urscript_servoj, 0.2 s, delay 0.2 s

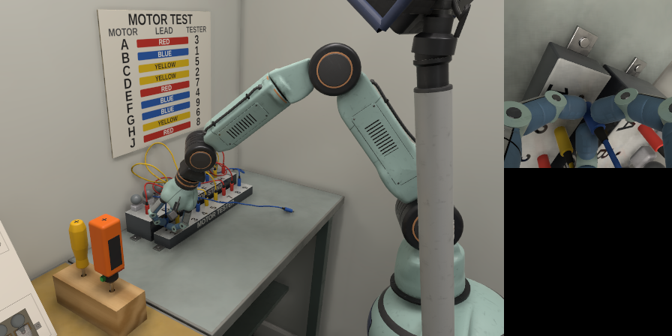R joints -21 21 100 -27 25 41, 559 178 54, 45 3 -89, 89 1 45, 8, tips 0 -10 141, 12 5 133, -12 6 132. Torso joints 136. Base. Camera -106 853 587, 48 -79 -37, -85 -53 3
servoj([-0.3613, 0.3606, 1.7449, -0.4741, 0.4345, 0.7164])
rq_move(241)
set_thumb([0.000, -0.010, 0.141])
set_index([0.012, 0.005, 0.133])
set_middle([-0.012, 0.006, 0.132])
set_torso([0.136])
set_base([0.000, 0.000, 0.0000])

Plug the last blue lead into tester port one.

servoj([-0.3617, 0.3752, 1.7456, -0.4902, 0.4222, 0.7351])
rq_move(255)
set_thumb([0.000, -0.007, 0.140])
set_index([0.000, 0.001, 0.125])
set_middle([0.000, 0.001, 0.123])
